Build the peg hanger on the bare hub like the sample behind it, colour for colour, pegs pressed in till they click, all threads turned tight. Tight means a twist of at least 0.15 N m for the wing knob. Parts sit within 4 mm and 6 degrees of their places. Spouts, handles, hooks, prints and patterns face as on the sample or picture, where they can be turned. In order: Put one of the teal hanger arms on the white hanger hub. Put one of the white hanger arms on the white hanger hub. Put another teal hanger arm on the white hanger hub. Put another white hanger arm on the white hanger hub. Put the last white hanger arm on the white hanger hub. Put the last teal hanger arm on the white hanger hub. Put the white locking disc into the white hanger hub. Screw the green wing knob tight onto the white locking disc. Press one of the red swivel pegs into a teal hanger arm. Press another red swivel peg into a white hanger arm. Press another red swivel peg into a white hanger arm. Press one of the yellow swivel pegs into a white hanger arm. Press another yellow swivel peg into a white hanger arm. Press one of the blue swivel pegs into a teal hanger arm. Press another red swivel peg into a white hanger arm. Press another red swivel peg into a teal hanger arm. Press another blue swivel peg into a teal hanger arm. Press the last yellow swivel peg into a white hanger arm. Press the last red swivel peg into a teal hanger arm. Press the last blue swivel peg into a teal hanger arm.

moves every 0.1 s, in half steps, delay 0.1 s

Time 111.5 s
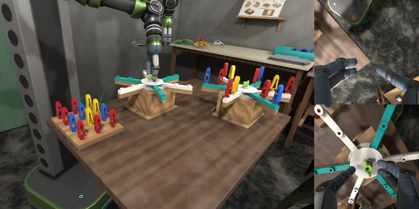C525 R499553439500600503479497598050t500466645i512532646m488533646e420470424 L516535533500600500499500600038t500528630i512473631m488474631e430475509

R498500498500488500500
R498500500500478500500
R498500500500468500500
R498500500500466500500
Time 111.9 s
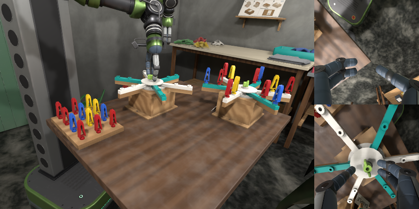C525 R499553439499600503475497597050t500466645i512532646m488533646e419471423 L516535533500600500499500600038t500528630i512473631m488474631e430475509

R498500500500474500500
hold
hold
hold
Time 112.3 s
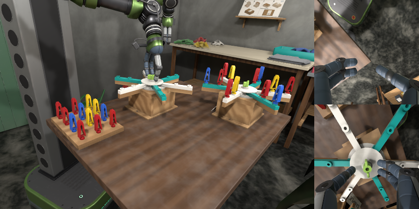C525 R499553440498600503461496592050t500466645i512532646m488533646e417471423 L516535533500600500499500600038t500528630i512473631m488474631e430475509

R498498498
hold
Rt500504500i500496500m500496500
Rt500505500i500495500m500495500
Rt500505500m500495500
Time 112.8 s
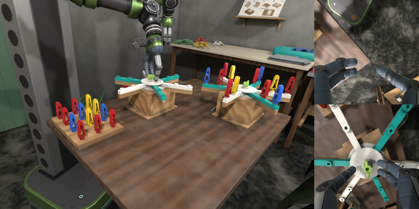C525 R499553440498600503460497592047t500467645i512531646m488531647e417472422 L516535533500600500499500600038t500528630i512473631m488474631e430475509

Rt500505500i500495500m500495500
Rt500505500i500496500m500495500
Rt500505500i500496500m500495500
Rt500505500i500496500m500495500
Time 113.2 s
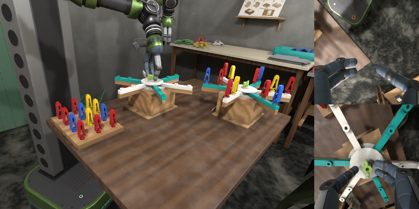C525 R499553440498600503460497592035t500474645i512525646m488525646e417472422 L516535533500600500499500600038t500528630i512473631m488474631e430475509

Rt500505500i500496500m500495500
Rt500505500i500496500m500495500
Rt500505500i500496500m500495500
Rt500505500i500496500m500495500
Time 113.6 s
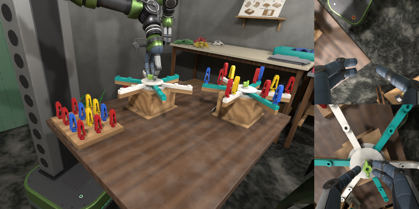C525 R499553440498600503460497592024t500480645i512521646m488519646e417472422 L516535533500600500499500600038t500528630i512473631m488474631e430475509

Rt500505500i500496500m500495500
Rt500505500i500496500m500495500
Rt500505500i500496500m500495500
Rt500499500i500496500m500499500
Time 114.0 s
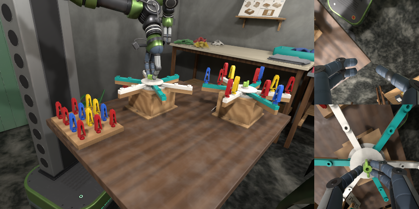C525 R499553439498600503460497592014t500484646i512516646m488515647e417472422 L516535533500600500499500600038t500528630i512473631m488474631e430475509

Rt500499499i500496500
Rt500502499i500501500m500498499
Rt500511496i500496498m500493497
Rt500517493i500491496m500488495
Rt500517493i500489496m500487495
R496498501500506500500t500517493i500488496m500486495
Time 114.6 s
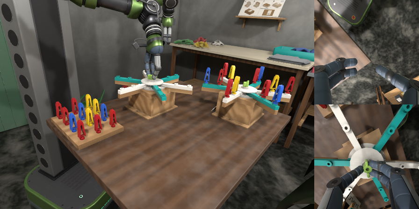C525 R499553439498600503460497592011t500486645i512514646m488513646e417472422 L516535533500600500499500600038t500528630i512473631m488474631e430476509

R496498501500540500500t500518492i500487495m500485494
R496498501500578500500i500488495
R496498501500610500500t500520491i500487495m500484494
R496498501500628500500t500520490m500484493
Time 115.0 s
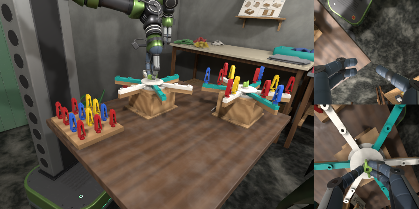C525 R499554439499600504475496597009t500487645i512512646m488513646e419471423 L516535532500600500499500600038t500528630i512473631m488474631e430475509

R496498501500634500500
R496498501498636502500i500488495
R496498501498636502500
R496498501498638502500
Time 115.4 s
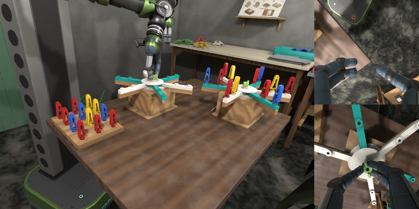C525 R499554440502600504542495591009t500487645i512512646m488513646e429466426 L516535533500600500499500600038t500528630i512473631m488474631e430475509

R498498498498638502500
R498498498500632502500
R498498498500598502500t500520491m500482492
R498498498500560502500
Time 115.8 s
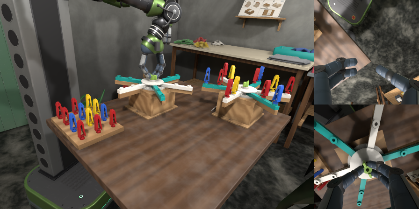C525 R499554440504600502591496541009t500487645i512510645m488514647e437463425 L516535533500600500499500600038t500528630i512473631m488474631e430475509

Ri500491496m500479491
hold
hold
hold
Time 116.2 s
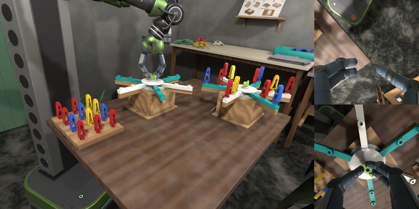C525 R499554440503600501598497518009t500487645i512509645m488516647e438462424 L516535533500600500499500600038t500528630i512473631m488474631e430475509

R499496496t500515494i500494498m500483494
Rt500505498i500498499m500494498
Rt500499500i500501500m500501500
Rt500498500i500502500m500502500
Rt500497500i500503500m500503500
R499496496500502498500t500497500i500504500m500503500
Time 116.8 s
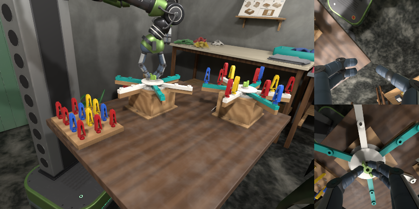C525 R499553440503600501598497517013t500485645i512511645m488518647e438462423 L516535533500600500499500600038t500528630i512473631m488474631e430475509

R497488497502500491500t500487500i500515500m500511499
R495474497503500485500t500487500i500520500m500511499
R491458498507500474500i500514501m500507499
R487442495509504465500i500506501
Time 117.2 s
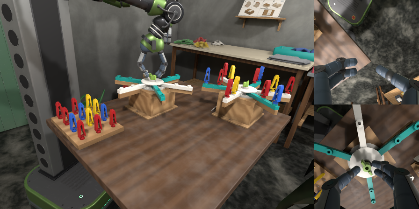C525 R499552440506600501598494517034t500474645i512524646m488527647e434464422 L516535533500600500499500600038t500528630i512473631m488474631e430475509

R470436484510512463500i500500501
R453438472511524465500
R434460459509534477500
R424486451508542490500
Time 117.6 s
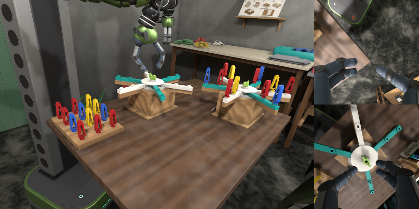C525 R496543438524597505596476511042t500470645i512529647m488529646e417472418 L516535533500600500499500600038t500528630i512473631m488474631e430475509

R417510447509546502500
R416522445506548511500
R416528445505550515500
R416530445506550517500
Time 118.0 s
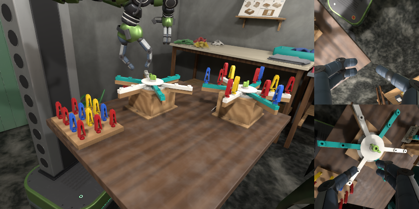C525 R485543430528596503595473488042t500470645i512529647m488529646e401475413 L516535532500600500499500600038t500528630i512473631m488474631e430476509

R417530447504548518500
R417530447504548518500
R418530446504548520500
R418530446504548520500
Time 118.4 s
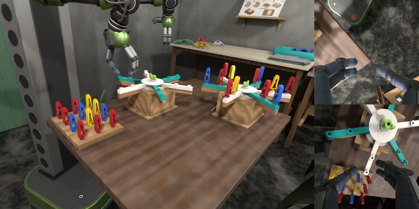C525 R472547422519598500591482462042t500470645i512529647m488529646e392476411 L516535533500600500499500600038t500528630i512473631m488474631e430475509

R419530448504548520500
R419530448502548520500
R419530448504548518500
R418530446503548516500
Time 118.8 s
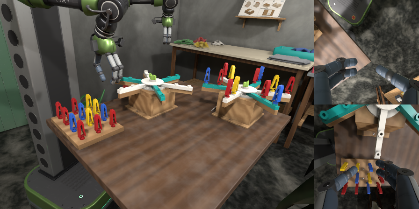C525 R460552413508600499579492440042t500470645i512529647m488529646e385476412 L516535532500600500499500600038t500528630i512473631m488474631e430476509

R416532445503548512500
R414532443501550506500
R412532444501552504500
R410532444500552502500
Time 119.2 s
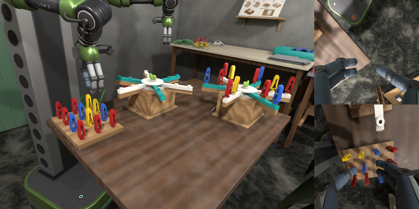C525 R447557405501600499561499421042t500470645i512529647m488529646e378475415 L516535532500600500499500600038t500528630i512473631m488474631e430476509

R414532445500550500500
R419530450500546500500
R434524459500538500500
R450518470500528500500
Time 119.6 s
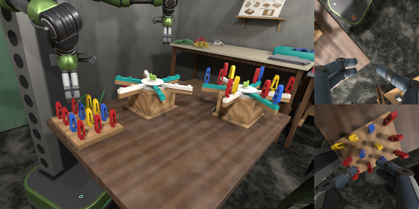C525 R434562396501600500538500407042t500470645i512529647m488529646e373474422 L515535532500600500499500600038t500528630i512473631m488474631e430476509

R469510480498516500500
hold
hold
hold
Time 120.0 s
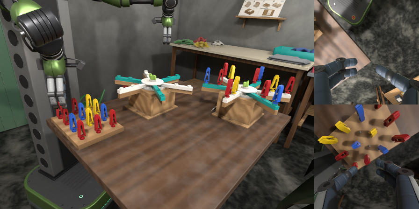C525 R427564392500600500526500404042t500470645i512529647m488529646e373473427 L516535532500600500499500600038t500528630i512473631m488474631e430476509

hold
hold
R502516500500504500500t500504500i500495500m500496500
R504534499500506502500
R504548499t500504500i500495500m500496500
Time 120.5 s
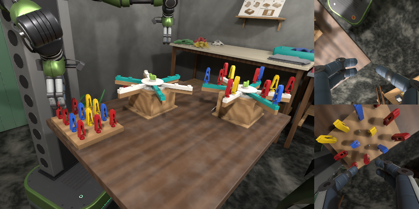C525 R427566392500600500525500403039t500472645i512527647m488528646e373473427 L515535532500600500499500600038t500528630i512473631m488474631e430476509

R502550500t500504500i500495500m500496500
R500536498t500504500m500496500
Rt500502500m500499500
R498508500t500508498i500493498m500494499
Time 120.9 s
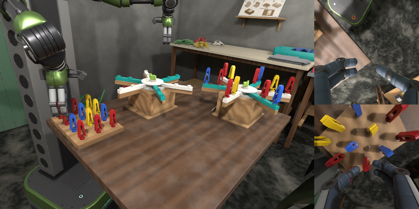C525 R428573392499600500524500403029t500477645i512521647m488523646e376474424 L516535532500600500499500600038t500528630i512473631m488474631e430476509

Rt500502499i500497499m500498500
Rt500509497i500493498m500493498
Rt500497502i500503501m500501501
Rt500500502i500499501m500498501
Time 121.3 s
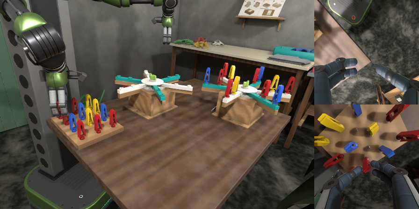C525 R428573392499600500523500403017t500483643i512516645m488518645e376474424 L515535532500600500499500600038t500528630i512473631m488474631e430476509

R500500500t500501502i500498501m500498501
R500502500t500504500m500496500
Rt500505500i500495500m500495500
Rt500505500i500496500m500496500
Rt500505500i500495500m500496500
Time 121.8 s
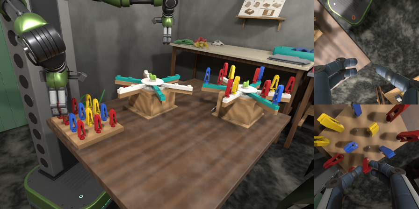C525 R428573392499600500523500403014t500484645i512514646m488516646e376474423 L516535532500600500499500600038t500528630i512473631m488474631e430476509

Rt500505500i500495500m500495500
Rt500499500i500501500
R498496500i500501499m500495500
R498484500i500500499m500495500
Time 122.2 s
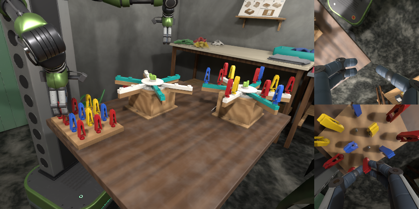C525 R428573392499600500524500403007t500487646i512512647m488511647e376474423 L516535532500600500499500600038t500528630i512473631m488474631e430475509

R500464502m500495500
R506432509500506498500t500503499i500498500m500499500
R517408521500512498500t500508497i500495498m500497498
R532396544500524498500t500511496i500492497m500495497
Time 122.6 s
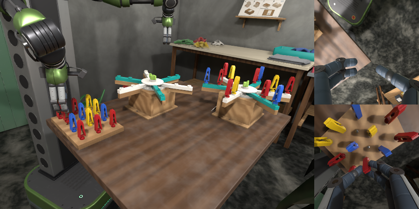C525 R428569392500600500523500403006t500486646i512513647m488506647e374474425 L516535532500600500499500600038t500528630i512473631m488474631e430476509

R549400565498534498500t500510496i500491497m500495497
R563416580498544498500i500490496m500496498
R568432587498548498500i500489496
R573446590499550496500
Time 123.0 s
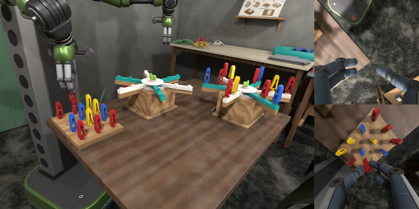C525 R435554400500600498508498400000t500490644i512513647m488503644e366472426 L515535533500600500499500600038t500528630i512473631m488474631e430476509

R572454595499552496500
R574460594499552496500
R574460594497554497500
R576460594497552497500
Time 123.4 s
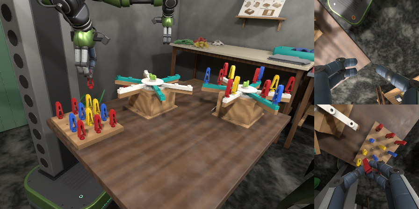C525 R446546413500600496481496402000t500490644i512513647m488503644e361471418 L515535532500600500499500600038t500528630i512473631m488474631e430476509

R576460596497552497500
R576460596499552496500
R576460596499552496500
R575464596500552498500
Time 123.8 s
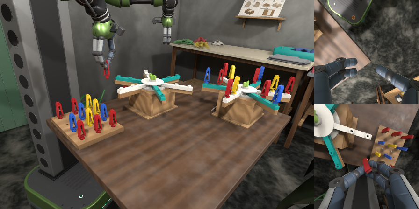C525 R458540427499600493455494411000t500490644i512513647m488503644e365473410 L515535532500600500499500600038t500528630i512473631m488474631e430476509

R574472594498552498500t500507497i500488495m500498499
R569496589498548500500
R560520579498542500500
R543540556500530500500
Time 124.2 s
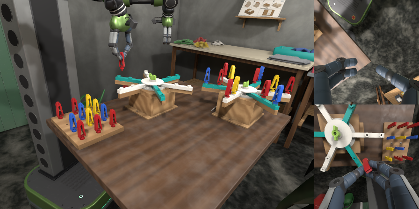C525 R470536442498600492432492427000t500490644i512513647m488503644e377475407 L516535532500600500499500600038t500528630i512473631m488474631e430476509

R524544534500518498500
R509534514
hold
R498508500
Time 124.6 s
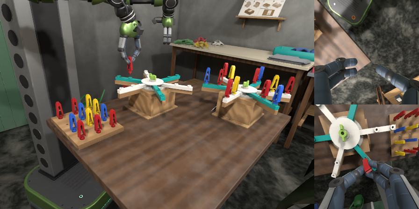C525 R475542449497600491423492436000t500490644i512513647m488503644e384476409 L516535533500600500499500600038t500528630i512473631m488474631e430476509

hold
hold
hold
R498502498498496502500
R498504498499490504500
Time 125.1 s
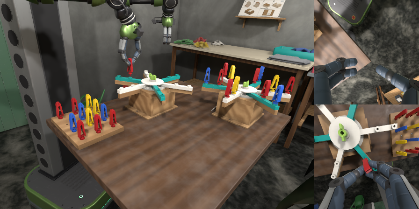C525 R475543449497600492423492437000t500490644i512513647m488503644e385476409 L516535533500600500499500600038t500528630i512473631m488474631e430476509

R498508498
R498512498498494502500
R498514500
R498514500
